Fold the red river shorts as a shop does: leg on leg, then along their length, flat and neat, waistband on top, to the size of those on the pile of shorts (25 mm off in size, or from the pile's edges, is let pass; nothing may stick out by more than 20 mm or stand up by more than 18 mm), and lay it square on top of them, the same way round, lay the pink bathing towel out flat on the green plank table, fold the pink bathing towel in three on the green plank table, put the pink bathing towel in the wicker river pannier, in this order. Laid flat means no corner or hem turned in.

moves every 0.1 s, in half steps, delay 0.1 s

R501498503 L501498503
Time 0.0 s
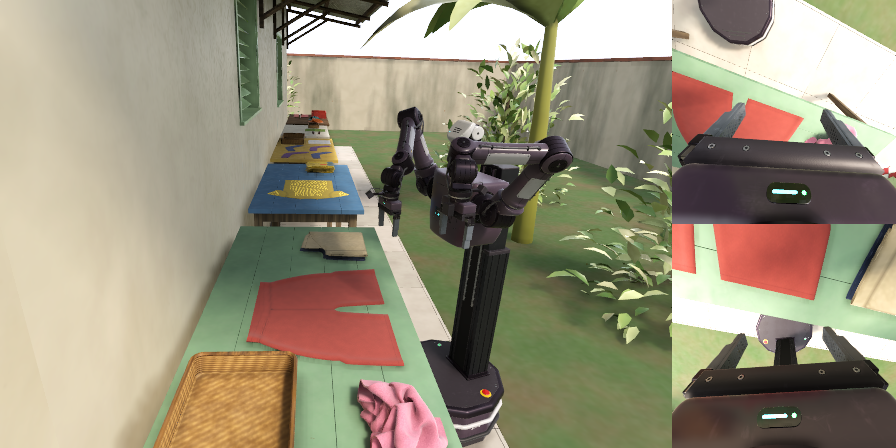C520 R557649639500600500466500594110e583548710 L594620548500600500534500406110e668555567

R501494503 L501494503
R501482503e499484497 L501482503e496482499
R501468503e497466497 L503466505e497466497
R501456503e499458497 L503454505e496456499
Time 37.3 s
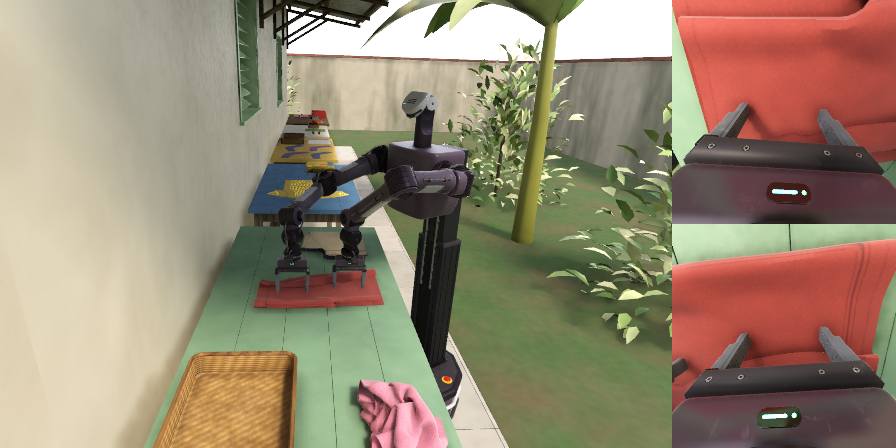C520 R464702606501599483400500494100e494613683 L519702618500600500400500494100e556582576

R503498503
hold
hold
R503498505 L501498504
R503498509 L501498509
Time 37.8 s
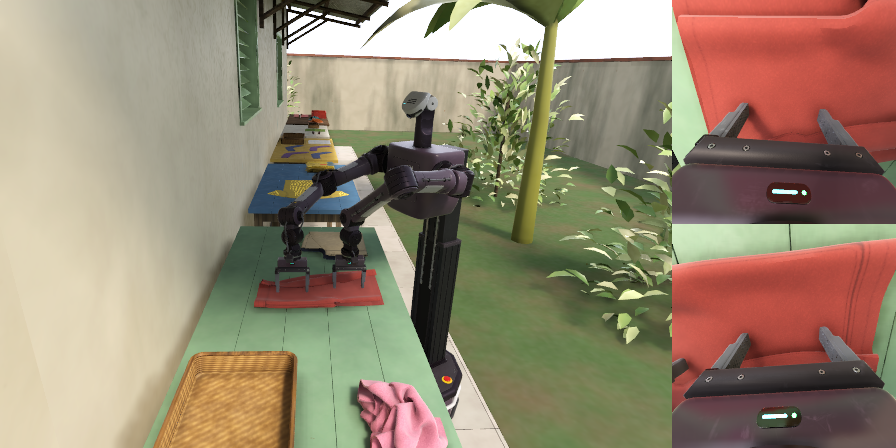C520 R465702606501599483400500494100e493613683 L519702618500600500400500494100e556582577

R503498516 L501498515
R501498521 L502500520
R501498523 L501500523
R501498523 L500498525
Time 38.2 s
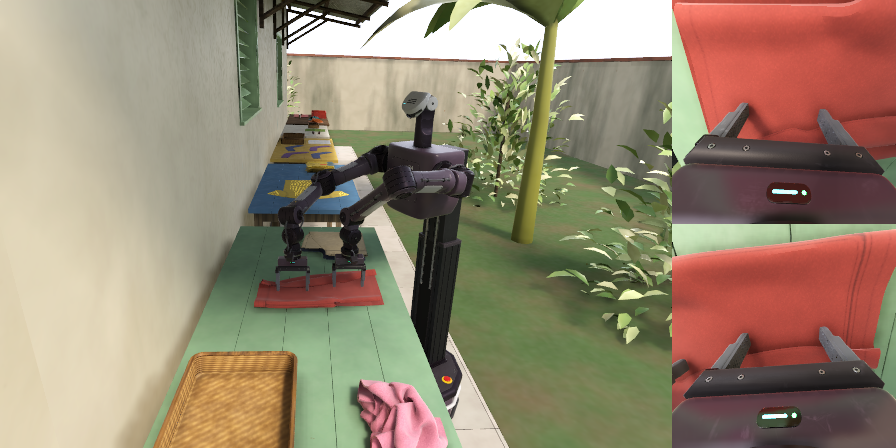C520 R465702609501599483400500494100e492614687 L519702621500600500400500494100e555583578

R503498524 L500498525
R503498524 L501500523
R503498524 L501500523e487502521
R501498523 L501498523
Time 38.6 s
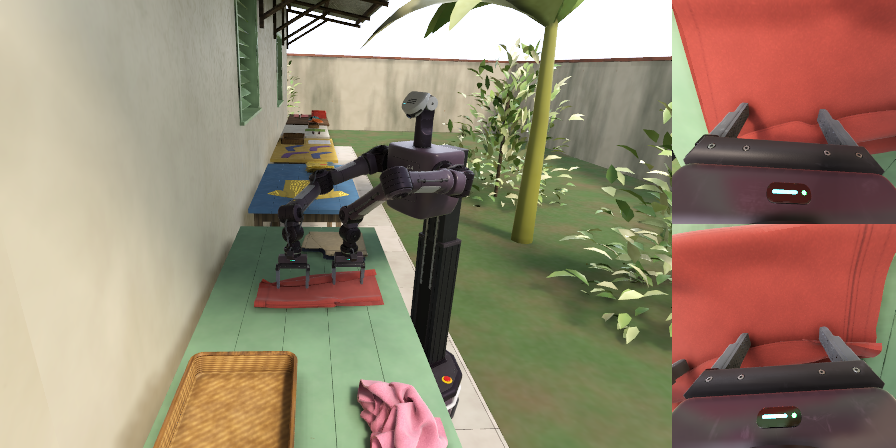C520 R464701614501599483400500494100e490614693 L519702626500600500400500494100e553584581

R501498523 L501498523
R501498523 L501498523
R501498523 L501498523
R501498523 L500500525
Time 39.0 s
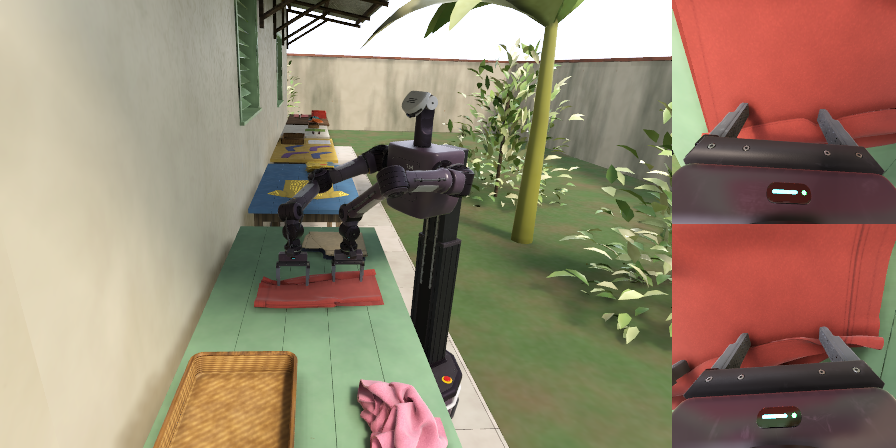C520 R464701619501599483400500494100e488614698 L518702632500600500400500494100e551584585

R503498522 L501500523
R504500520 L502498520
R501500515 L501498515
R502498507 L501498509
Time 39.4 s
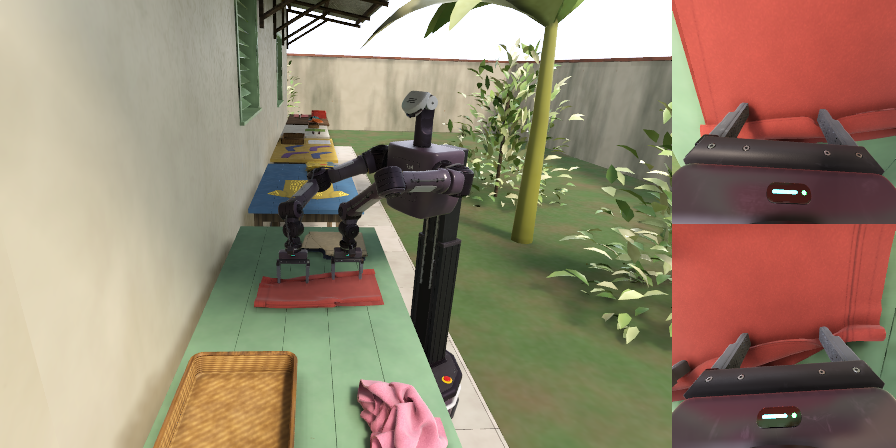C520 R464702624500599483400500494100e487615704 L518702637500600500400500494100e549585588

R503498505
hold
hold
L502500501
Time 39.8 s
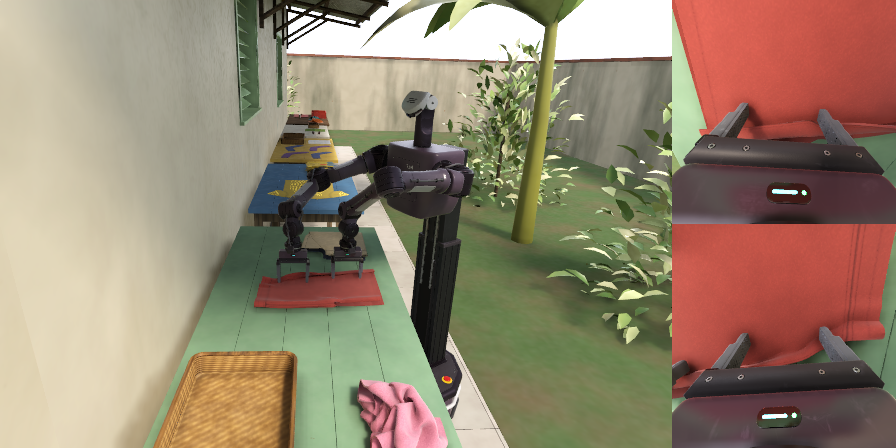C520 R463702626501599483400500494100e487615705 L518702638500600500400500494100e548586589

hold
R503498499
hold
hold
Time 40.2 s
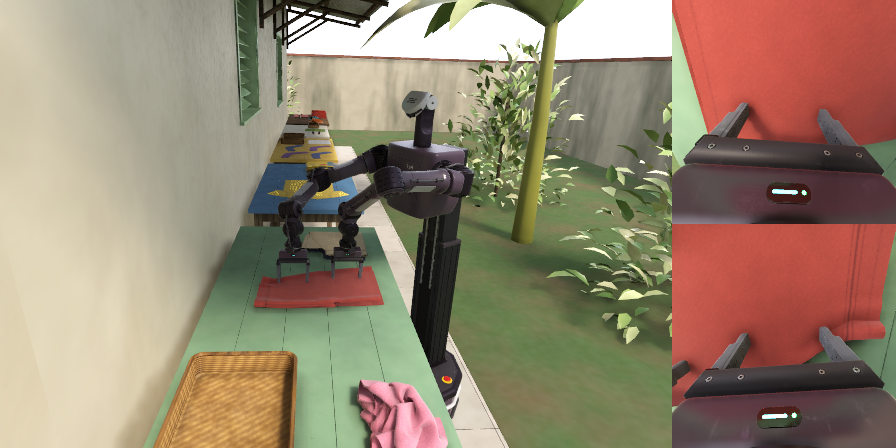C520 R463702625501599483400500494100e487615705 L518702638500600500400500494100e548586589

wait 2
L503498505
R500498500 L503498511
R496498499 L503498518
R492498498 L503500524499502502500
